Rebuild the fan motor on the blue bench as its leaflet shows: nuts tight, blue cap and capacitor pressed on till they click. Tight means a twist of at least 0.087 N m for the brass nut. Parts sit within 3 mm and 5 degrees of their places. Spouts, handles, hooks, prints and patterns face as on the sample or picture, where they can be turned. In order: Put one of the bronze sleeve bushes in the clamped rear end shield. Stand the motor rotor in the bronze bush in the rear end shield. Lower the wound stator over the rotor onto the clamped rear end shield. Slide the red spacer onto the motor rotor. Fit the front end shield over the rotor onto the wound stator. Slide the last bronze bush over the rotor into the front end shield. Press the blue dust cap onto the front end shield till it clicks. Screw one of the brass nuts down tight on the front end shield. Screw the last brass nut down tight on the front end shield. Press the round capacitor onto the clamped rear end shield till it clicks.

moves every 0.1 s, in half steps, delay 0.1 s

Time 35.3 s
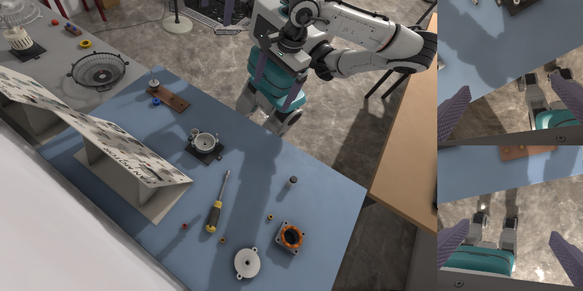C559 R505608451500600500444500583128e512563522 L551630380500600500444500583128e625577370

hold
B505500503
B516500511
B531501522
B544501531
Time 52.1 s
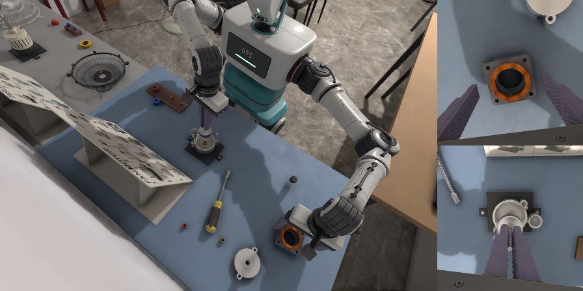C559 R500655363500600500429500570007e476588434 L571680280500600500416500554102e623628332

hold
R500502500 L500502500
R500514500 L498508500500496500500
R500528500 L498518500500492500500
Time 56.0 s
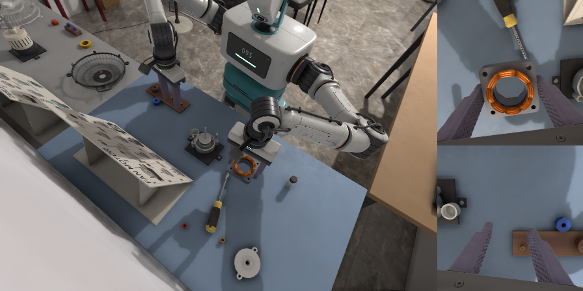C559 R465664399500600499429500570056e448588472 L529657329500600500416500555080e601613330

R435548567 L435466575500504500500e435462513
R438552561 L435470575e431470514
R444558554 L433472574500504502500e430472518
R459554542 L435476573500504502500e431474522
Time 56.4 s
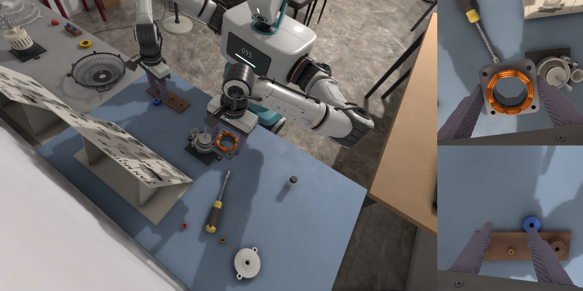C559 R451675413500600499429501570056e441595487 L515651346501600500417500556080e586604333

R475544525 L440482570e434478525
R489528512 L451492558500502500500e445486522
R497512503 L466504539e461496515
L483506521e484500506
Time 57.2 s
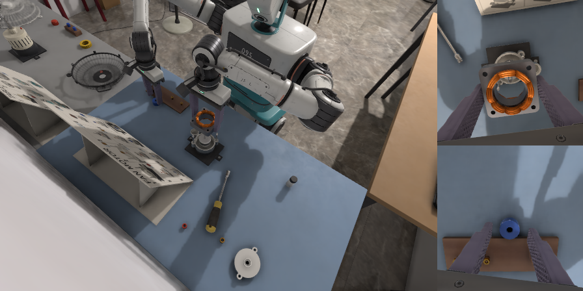C559 R444685420500600500429500570056e439601493 L500650364500600500419500559080e569600339

hold
L502514500
L502536500
L500554500
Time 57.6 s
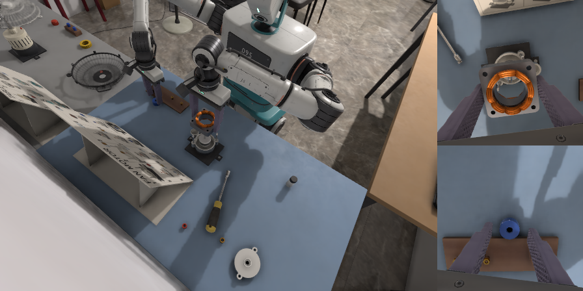C559 R444685420500600500429500570056e439601493 L500651364500600500419500559080e569601339

L500558500
L502546500
L502528500
L500518502
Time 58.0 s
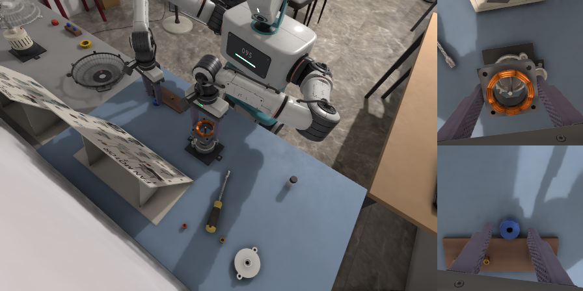C559 R444685420500600500429500570056e439601493 L500664364500600500419500559080e569607336

L500518500
L500522500e503506497
L500528500e503508497
L502532500e501512496
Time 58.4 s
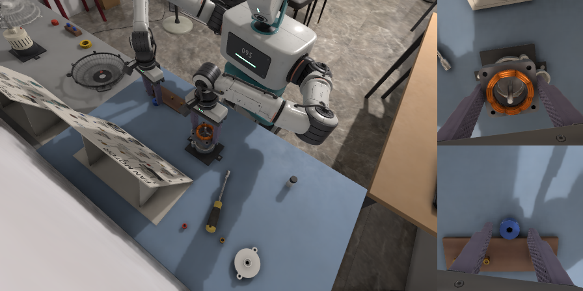C559 R444685420500600500429500570056e439601493 L500670364500600500419500559080e569609335

L500530500e501514496
L500522500e499510498
L500516502e500506498
hold
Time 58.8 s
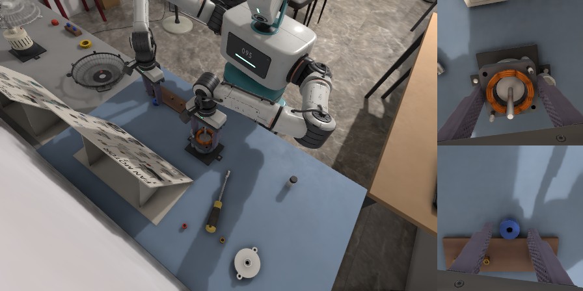C559 R444685420500600500429500570056e439601493 L500677364500600500419500559080e569612334

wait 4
L501496502
hold
hold
L502502500500500500512
hold
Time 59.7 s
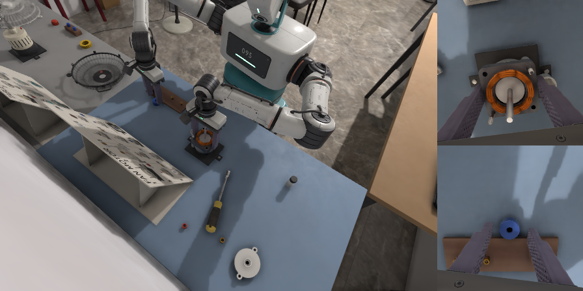C559 R444685420500600500429500570056e439601493 L500678364500600500419500559080e569612334

hold
L500500500
L500496500
L500478500
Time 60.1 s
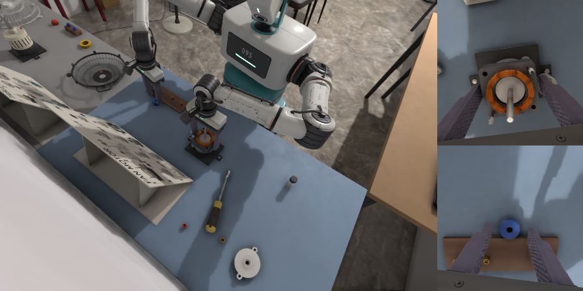C559 R444685420500600500429500570056e439601493 L500678364500600500419500559092e570612334

L500456500
L503430497
L507412487498504500500
L519414465498510501500
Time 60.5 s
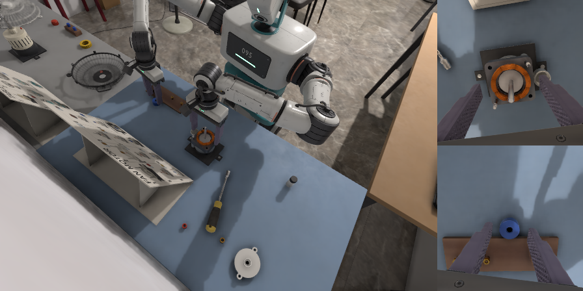C559 R444685420500600500429500570056e439601493 L501666363500600500420500560092e570609335

L531426442495516505460e546472497
L536450420492522506460
L536474408492528506460
L528496400492530508500
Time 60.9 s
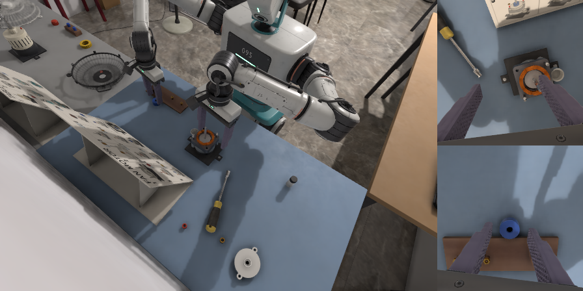C559 R444685420500600500429500570056e439601493 L507652349495600496429499571090e579603334

L521510396492532508460
L508522397491532510481
L494530398491532510500e529526491
L481538401491532510500e512524493
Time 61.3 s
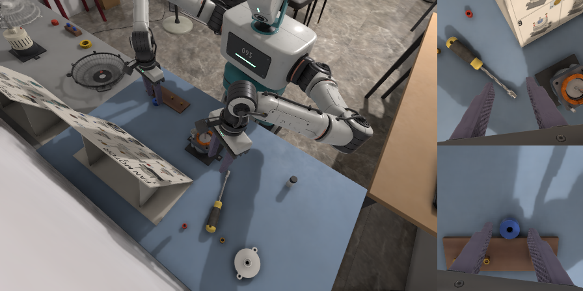C559 R444685420500600500429500570056e439601493 L510655326486599493448499586052e590610331

L469542406493532513500e496526493
L459548414493530513500
R500500500 L450550418493530511500
L442554426495528511500
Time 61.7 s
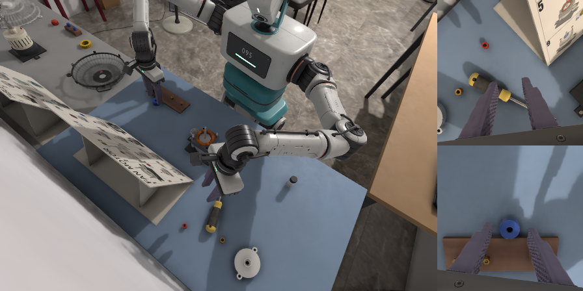C559 R444685420500600500429500570056e439601493 L502665306476597493470499595038e590616329

L438558432495526511500
L438560440495522511500
L442558451498518510500
L456552469499512506500
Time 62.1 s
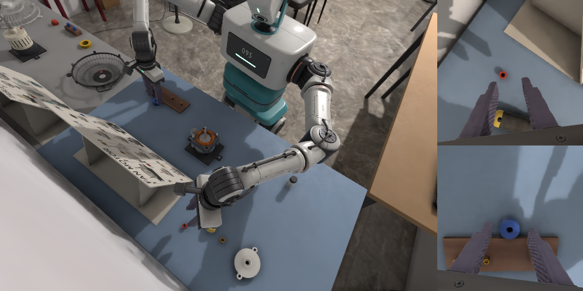C559 R444685420500600500429500570056e439601493 L489677291468595497489499599038e577623330

L473540485497506503500
L487522495
hold
hold
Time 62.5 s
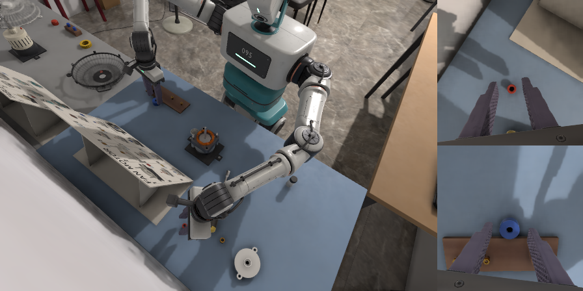C559 R444685420500600500429500570056e439601493 L484685288466594498493500600038e569628332

hold
L498512501500502500500
L496524501
L496528501
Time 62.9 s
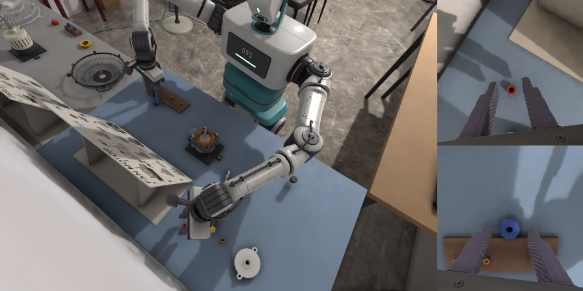C559 R444685420500600500429500570056e439601493 L484687288466594498494500600038e569629332

L496522501
L498514501
hold
hold
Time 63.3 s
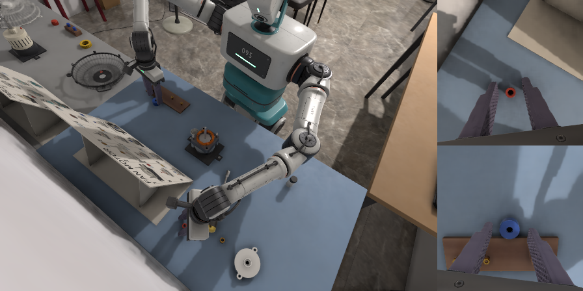C559 R444685420500600500429500570056e439601493 L483691289466594498494500600038e568631332

L500498500500500500462
hold
L500500500
hold
hold
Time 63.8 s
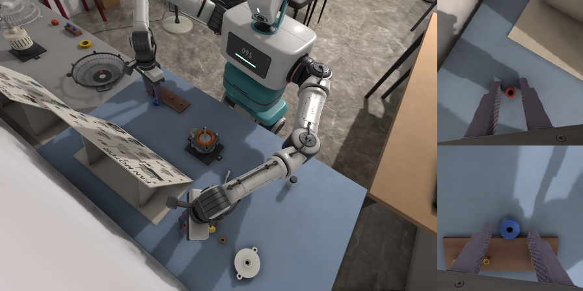C559 R444685420500600500429500570056e439601493 L483691289466594498494500600019e568631332

hold
Re500500500 L502498500e507492498
L503482503
L509464506
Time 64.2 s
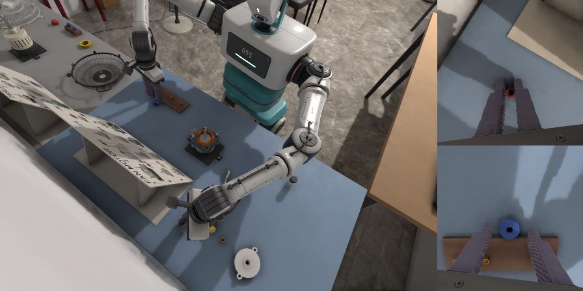C559 R444685420500600500429500570056e439601493 L484690289466594498494500600015e569631332

L527452523
L547450542
L560450558
L562454566502500500500e591476491
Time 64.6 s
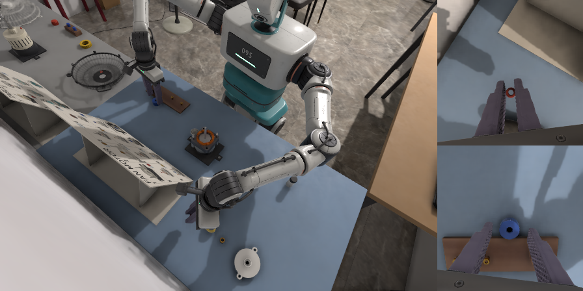C559 R444685420500600500429500570056e439601493 L491680295466594497494501600015e579626329

L556456573e581478497
L551456578
L542456582
L535458587
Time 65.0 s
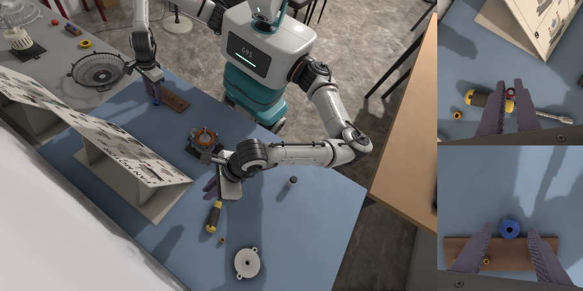C559 R444685420500600500429500570056e439600493 L504669311465594497493501600015e598622328

L524458590
L513460594
L500462595e495472505
L489464596
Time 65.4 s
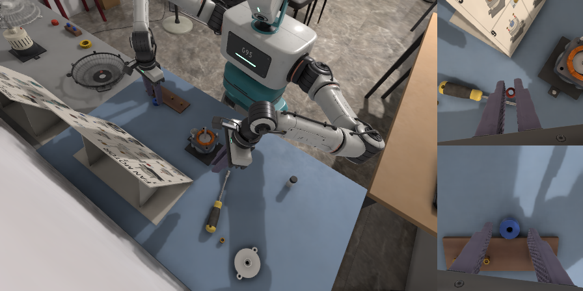C559 R444685420500600500429500570056e439600493 L508660331465594497493501600015e604619328

L479466596
L472468592
L465474586
L463480577
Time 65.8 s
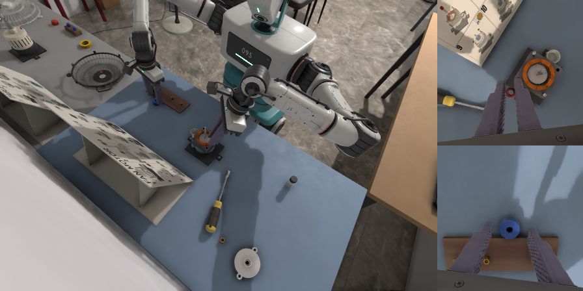C559 R444685420500600500429500570056e439601493 L504653352466594497493500600015e597613330

L469490558e454476510
L479498538e471484508
L488502518
L497502505
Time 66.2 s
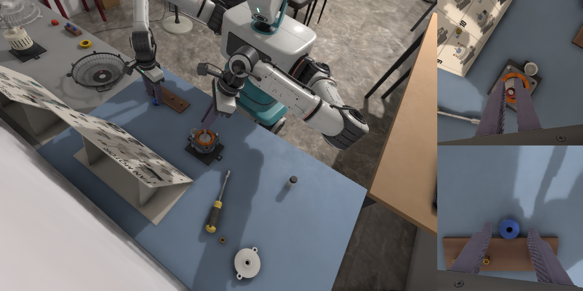C559 R444685420500600500429500570056e439601493 L498651364466594498494500600015e587607332

hold
hold
L500508500
L498516500
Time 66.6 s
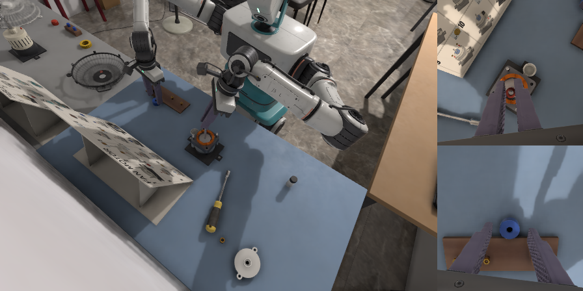C559 R444685420500600500429500570056e439601493 L498652364466594498494500600015e586608332

L498518500
L500518500
L500524500
L500530500
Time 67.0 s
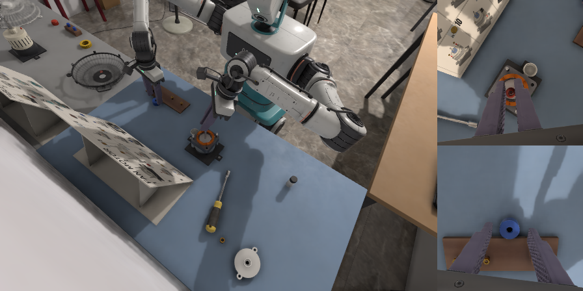C559 R444685420500600500429500570056e439601493 L498656364466594498494500600015e586609331

L500532498
L500534500
L502534500
L500532500
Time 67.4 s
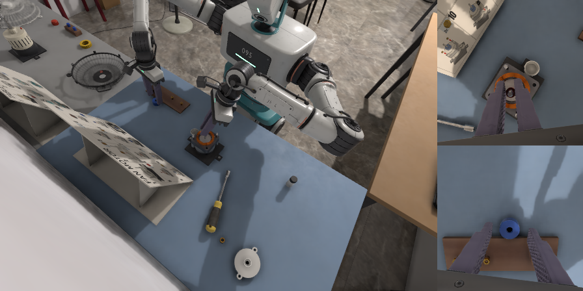C559 R444685420500600500429500570056e439601493 L498663364466594498494500600015e586613330

L500532500
L500530500
L500524500e502504499
L500516500
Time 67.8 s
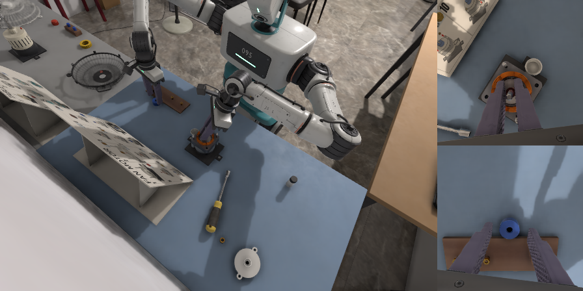C559 R444685420500600500429500570056e439601493 L498670364466594498494500600015e587616329

L500508500
hold
L502502500
hold
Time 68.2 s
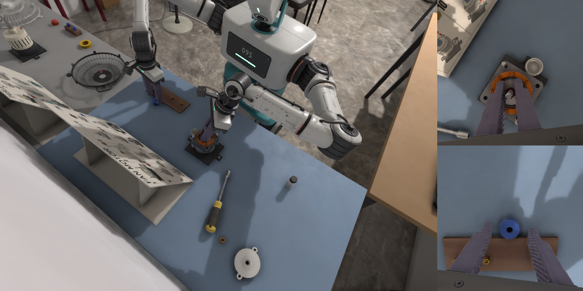C559 R444685420500600500429500570056e439601493 L498671364465594498494500600015e587616329

L502502500500500500510
L502502500500500498505
hold
L500502500
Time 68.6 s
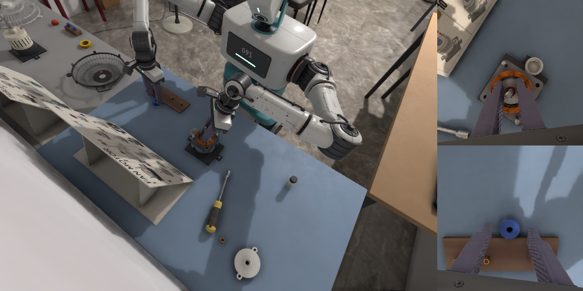C559 R444685420500600500429500570056e439601493 L498671364466594498494499600021e587616329

L500500500
L500482500
L498458500
L498434500
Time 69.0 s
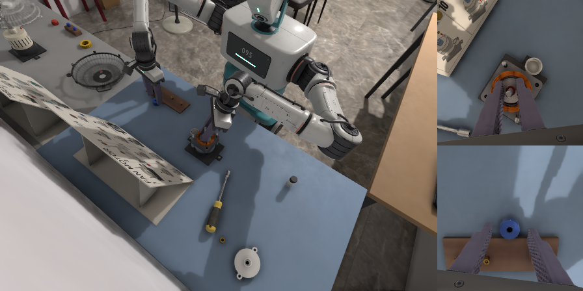C559 R444685420500600500429500570056e439601493 L498669364466594498494499600020e587616329

L500420500
L503426495
L506444483500498500500
L517470457500496498500e524488502
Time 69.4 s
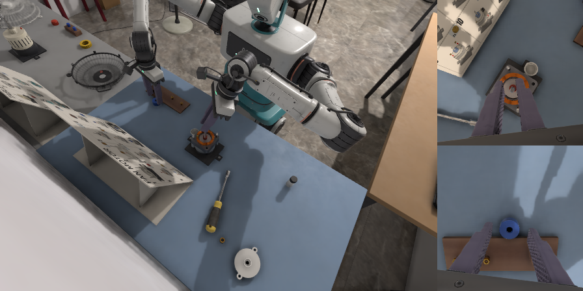C559 R444685420500600500429500570056e439601493 L498653363466594498494500600020e586609331

L527490430499492496540
L533504415501490496540
L536512408501492496540
L537516406499492496540
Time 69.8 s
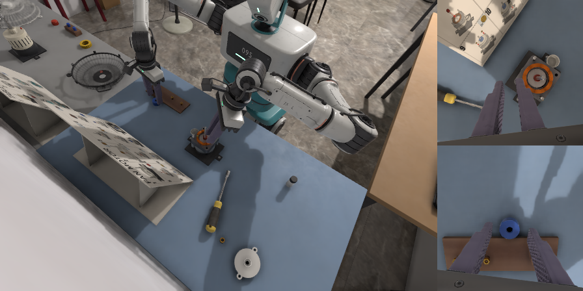C559 R444685420500600500429500570056e439601493 L504651347469595497488499599022e593610330

L536520408499490496540
L535522408499490494540
L535522408501490494540e527512500
L536524408501490496540e520506501
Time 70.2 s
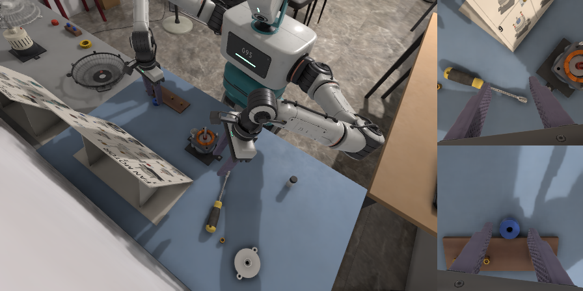C559 R444685420500600500429500570056e439601493 L512655326473596495481499598072e601615329

L536524408499490496519
L534526409499492496500
L534528409499492496500
L536530410499490496500
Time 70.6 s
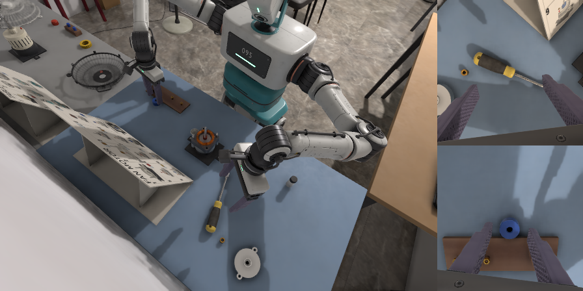C559 R444685420500600500429500570056e439601493 L519661305476597494474499597102e604617329

L536532410501490496500
L534534409501490496500
L532534411499490496500
L531538413499492496500e472504497
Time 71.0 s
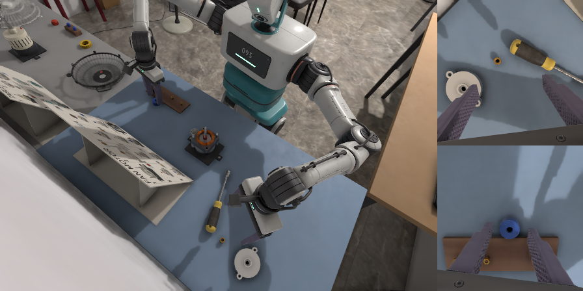C559 R444685420500600500429500570056e439601493 L527669285480598494467499594102e603620328

L531540415499492496500e462504497
L529544421499492496500e453508497
L525548432499492498500
L516542452498494500500
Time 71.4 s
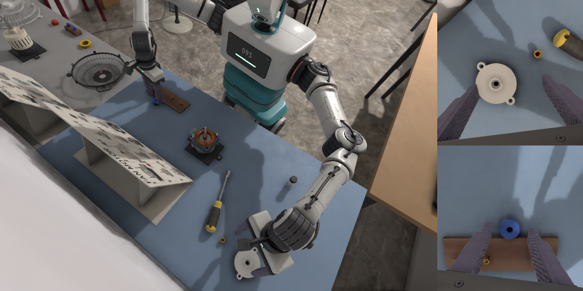C559 R444685420500600500429500570056e439601493 L533678266483598494462499592102e594622328

L506534475
L500518490
hold
hold
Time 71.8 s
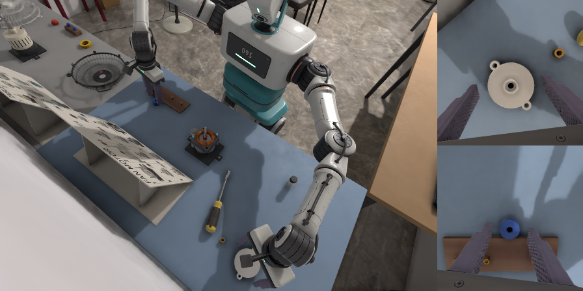C559 R444685420500600500429500570056e439601493 L535684261483598493460500592102e589625328

L500500500500500498500
hold
L498506500
L498520500
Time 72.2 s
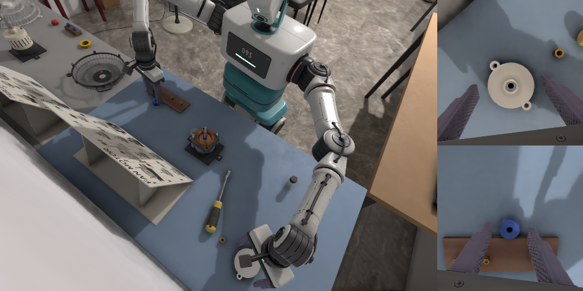C559 R444685420500600500429500570056e439601493 L535684261484599493460500592102e588625328

L498532500
L498534500
L500522500
L500510500
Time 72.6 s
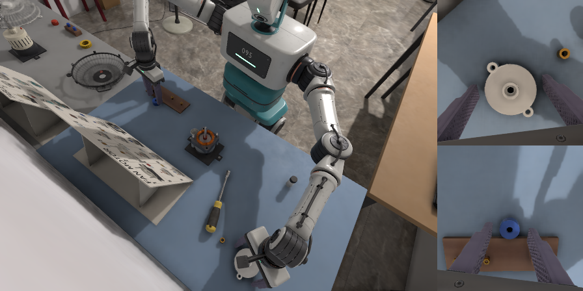C559 R444685420500600500429500570056e439601493 L534691261484599493460500592102e588628328

L500502500
hold
L500500500500500500460
L500500500500500500460
L500500500500500500460
hold
